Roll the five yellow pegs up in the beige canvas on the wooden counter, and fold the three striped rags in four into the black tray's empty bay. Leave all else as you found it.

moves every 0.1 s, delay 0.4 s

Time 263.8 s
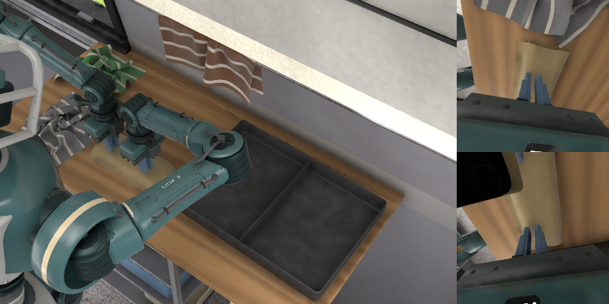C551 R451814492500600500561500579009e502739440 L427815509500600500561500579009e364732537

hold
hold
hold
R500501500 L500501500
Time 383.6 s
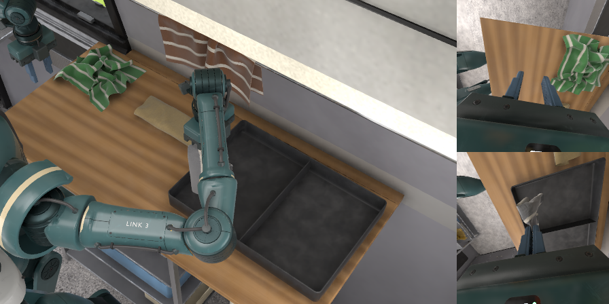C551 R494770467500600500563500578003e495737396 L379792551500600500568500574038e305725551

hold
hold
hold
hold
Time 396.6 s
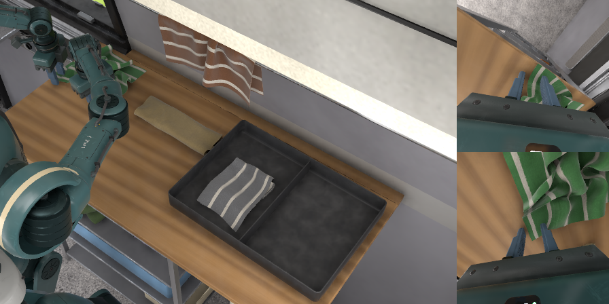C551 R413822555504600504574495567032e437757484 L378823581501600504525496597032e314737555

R500503500 L500503500
R500503500 L500504500
R500503500 L500504500
R500504500499500500500 L500504500
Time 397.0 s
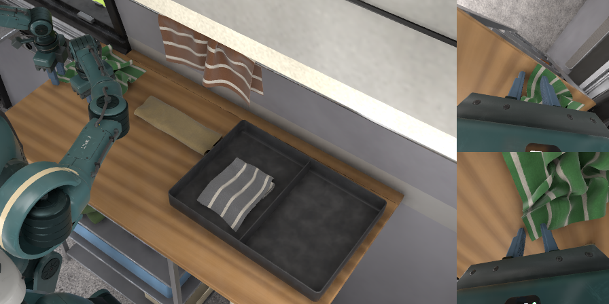C551 R413822555504600504574495567032e437757484 L379823581501600504525496597032e314737555

hold
hold
hold
R500503500500500500495 L500504500500500500495
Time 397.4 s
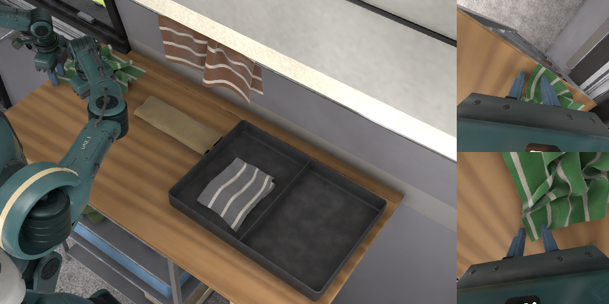C551 R413823555504600504574495567032e437757484 L379824581501600505525495597032e314738555

L500504500501500499500
R501503501501500499493 L500504502502500499492
L500503503
R501503501501500499493 L500503504502500500491
R501504501501500498500 L500503504503500499500
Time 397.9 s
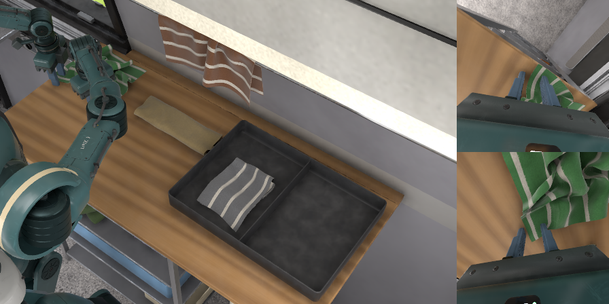C551 R413823555503600503574495567028e436757484 L378824581501600504525496597029e314738555

R502504502502500498495 L500503503503500499495
R502503502502500497500 L500504503504500499500
R503503503502501497496 L501504503504500499496
L501504503503500499500
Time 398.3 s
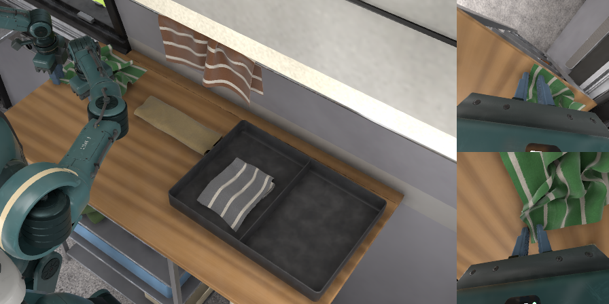C551 R412823555504600504574494567017e437757484 L378824581501600505525495597018e314738555

R503504503501500500495 L501503504
hold
L501503503501499500495
hold
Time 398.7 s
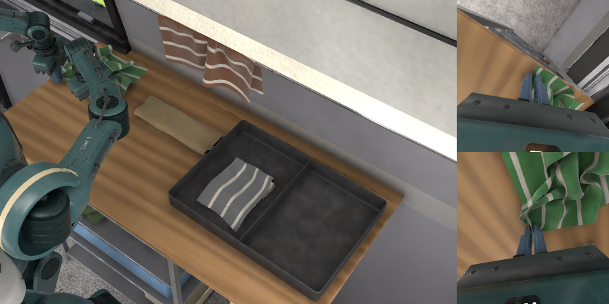C551 R412823555508599507574489567005e437757484 L378824581502599510525490596005e313738555

R503503502
hold
R502503501
hold
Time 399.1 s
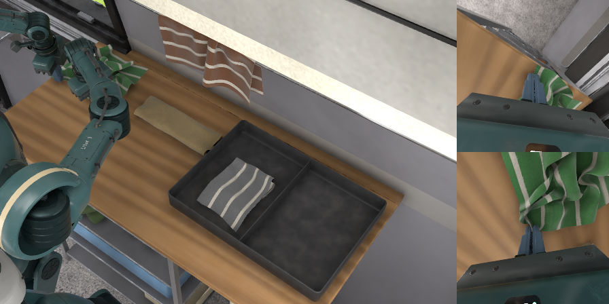C551 R413823555508599507573489567002e438757483 L379824582503599512525488596000e313738555

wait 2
L499502500498502500500
L500501500497505501510
L500499500496506501507
L500497499495506501509
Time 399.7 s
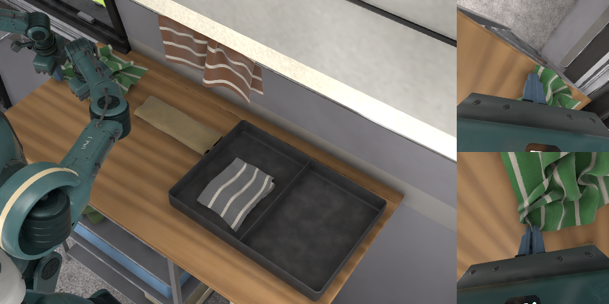C551 R413823556508599508574489567002e438757483 L379824582503599512524487596000e313738555

L500496500496506501500
L500495502496506501526
L499494506497505501500
L499494509
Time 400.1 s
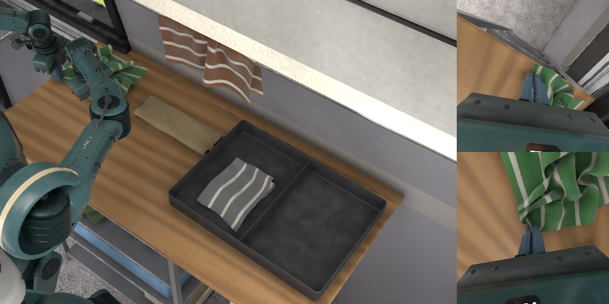C551 R413823556508599508574489567002e438757483 L379824582503600509529490595004e313738555

hold
hold
hold
L500500501
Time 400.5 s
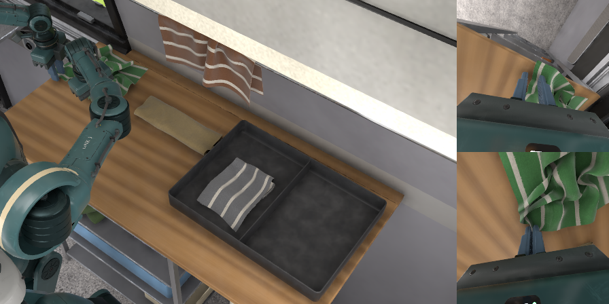C551 R413823556508599508574489567002e438757483 L378821583502600502538497592025e313738555

hold
L500499501499503500500
L500497501500506500500
L500495501500508501500
L501494500500510501500
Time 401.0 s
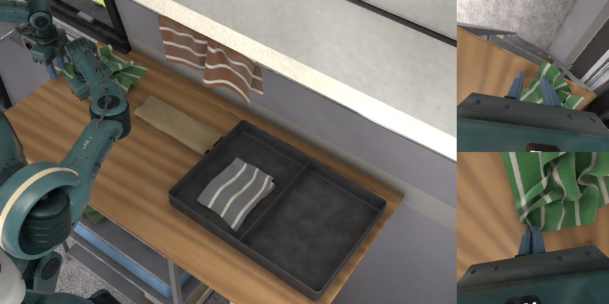C551 R413823556508599508574489567002e438757483 L378820584502600502538497592034e314738555

L501493500500510500500
L501493502500509500500
L502493506500507500500
L503494510
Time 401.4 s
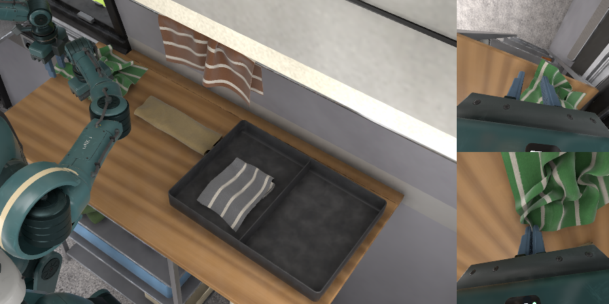C551 R413823556508599508574489567002e438757483 L378819585501600502547498588034e313737555

L502497507500501500500
L501500503
hold
hold
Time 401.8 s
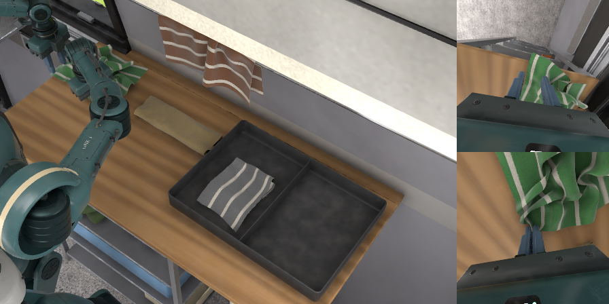C551 R413823556508599508574489567002e438757483 L379816586502600502557498582034e313737555

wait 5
L498504500500501500500
L496507499500502500500e499499500
L495509498500502501500
L496509498500502500500
L498511499500502500500
